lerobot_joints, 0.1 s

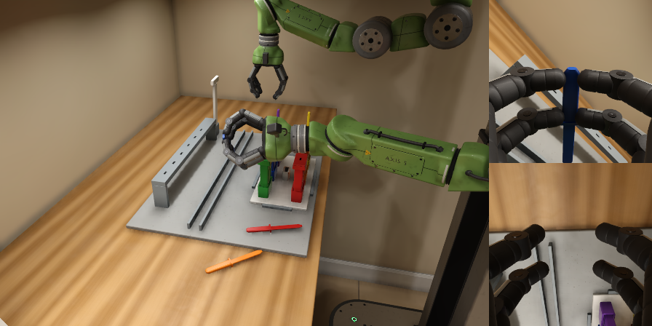R joints 14 -9 72 44 129 136 -65, 508 -304 139, 0 0 -100, -100 1 0, 41, tips 19 -28 147, 18 29 147, -18 28 146, -18 -29 146. L joints -21 -37 25 102 97 28 28, 523 137 179, 99 5 -10, 11 -66 75, 8, tips 18 12 129, 18 -12 130, -18 -13 131, -18 12 131. Torso joints 822. Base. Camera 297 865 549, 21 -85 -49, -97 -24 0
{"right_j1.pos": 14.1, "right_j2.pos": -9.5, "right_j3.pos": 72.2, "right_j4.pos": 44.1, "right_j5.pos": 128.8, "right_j6.pos": 136.4, "right_j7.pos": -64.7, "right_grip.pos": 33, "right_thumb_x.pos": 18.6, "right_thumb_y.pos": -28.4, "right_thumb_z.pos": 146.6, "right_index_x.pos": 18.4, "right_index_y.pos": 28.9, "right_index_z.pos": 146.9, "right_middle_x.pos": -18.4, "right_middle_y.pos": 28.2, "right_middle_z.pos": 146.4, "right_ring_x.pos": -18.4, "right_ring_y.pos": -28.5, "right_ring_z.pos": 146.4, "left_j1.pos": -20.9, "left_j2.pos": -36.6, "left_j3.pos": 24.8, "left_j4.pos": 101.8, "left_j5.pos": 96.9, "left_j6.pos": 28.4, "left_j7.pos": 28.5, "left_grip.pos": 6, "left_thumb_x.pos": 18.3, "left_thumb_y.pos": 12.3, "left_thumb_z.pos": 129.3, "left_index_x.pos": 18.4, "left_index_y.pos": -11.7, "left_index_z.pos": 129.7, "left_middle_x.pos": -18.4, "left_middle_y.pos": -12.6, "left_middle_z.pos": 130.6, "left_ring_x.pos": -18.4, "left_ring_y.pos": 12.1, "left_ring_z.pos": 130.5, "t1.pos": 821.6, "forward.pos": 0.0, "left.pos": 0.0, "turn_left.pos": 0.0}

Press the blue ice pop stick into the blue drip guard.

{"right_j1.pos": 14.1, "right_j2.pos": -9.4, "right_j3.pos": 72.2, "right_j4.pos": 44.1, "right_j5.pos": 128.9, "right_j6.pos": 136.4, "right_j7.pos": -64.7, "right_grip.pos": 32, "right_thumb_x.pos": 18.6, "right_thumb_y.pos": -29.2, "right_thumb_z.pos": 145.9, "right_index_x.pos": 18.4, "right_index_y.pos": 28.9, "right_index_z.pos": 147.0, "right_middle_x.pos": -18.4, "right_middle_y.pos": 28.2, "right_middle_z.pos": 146.3, "right_ring_x.pos": -18.4, "right_ring_y.pos": -28.6, "right_ring_z.pos": 146.4, "left_j1.pos": -30.6, "left_j2.pos": -38.9, "left_j3.pos": 28.2, "left_j4.pos": 102.7, "left_j5.pos": 88.3, "left_j6.pos": 35.3, "left_j7.pos": 14.0, "left_grip.pos": 0, "left_thumb_x.pos": 18.3, "left_thumb_y.pos": 8.3, "left_thumb_z.pos": 127.3, "left_index_x.pos": 18.4, "left_index_y.pos": -3.0, "left_index_z.pos": 125.2, "left_middle_x.pos": -18.4, "left_middle_y.pos": -2.2, "left_middle_z.pos": 124.8, "left_ring_x.pos": -18.4, "left_ring_y.pos": 1.4, "left_ring_z.pos": 125.1, "t1.pos": 821.7, "forward.pos": 0.0, "left.pos": -0.2, "turn_left.pos": 0.0}
